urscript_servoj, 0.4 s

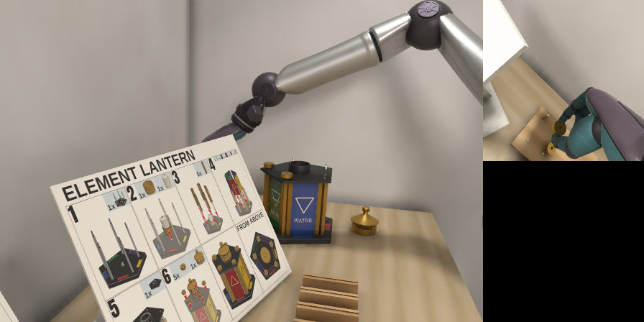R joints 45 57 47 75 -37 29 -8, 692 -145 937, -1 0 -100, 99 17 -1, 10, tips 16 28 124, 15 62 126, 7 44 63, -10 42 56, -22 42 51. Torso joints 684. Base. Camera 432 821 1255, 20 -94 -26, -98 -21 3
servoj([0.7929, 0.9919, 0.8205, 1.3111, -0.6406, 0.5146, -0.1433])
rq_move(228)
set_thumb([0.016, 0.028, 0.124])
set_index([0.015, 0.062, 0.126])
set_middle([0.007, 0.044, 0.063])
set_ring([-0.010, 0.042, 0.056])
set_little([-0.022, 0.042, 0.051])
set_torso([0.684])
set_base([0.000, 0.000, 0.0000])

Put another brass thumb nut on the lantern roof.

servoj([0.5173, 0.5881, 0.2307, 1.5566, -0.6564, 0.4575, 0.7619])
rq_move(255)
set_thumb([0.017, 0.041, 0.121])
set_index([0.017, 0.050, 0.122])
set_ring([-0.011, 0.043, 0.056])
set_little([-0.021, 0.041, 0.052])
set_base([0.000, 0.000, 0.0003])
